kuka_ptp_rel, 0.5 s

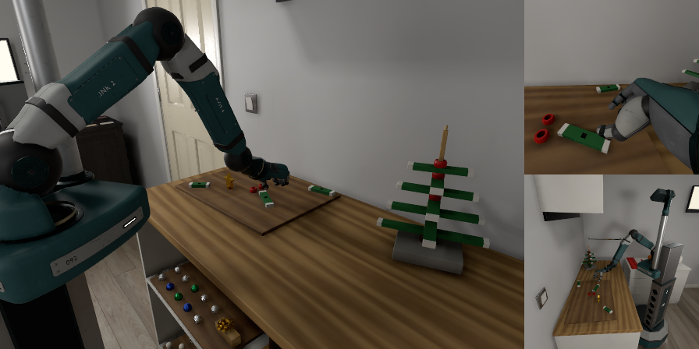R joints -67 49 106 -28 48, 279 613 906, -25 55 -79, 86 51 8, 24, tips 15 20 124, 15 74 126, 6 44 74. Torso joints 678. Base. Camera 612 -340 1322, -34 87 -35, 93 35 -4

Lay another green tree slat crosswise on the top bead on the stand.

PTP_REL {A1 -2.08, A2 1.71, A3 -0.25, A4 -0.83, A5 6.30}
GRIP(24.4)
